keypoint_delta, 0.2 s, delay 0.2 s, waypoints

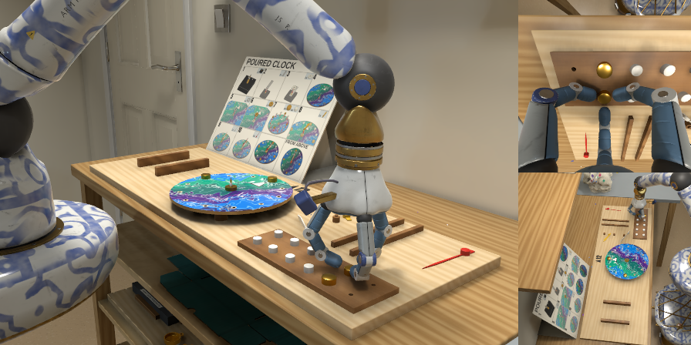R 125 322 638, -1 100 0, -11 -1 99, 27, tips 0 -22 132, 19 10 132, -19 11 133. Base. Camera 355, 0 28 96, 100 1 0

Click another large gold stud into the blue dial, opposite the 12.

R500507500500500504501501495t500500499i500500500m500500500 B500500500
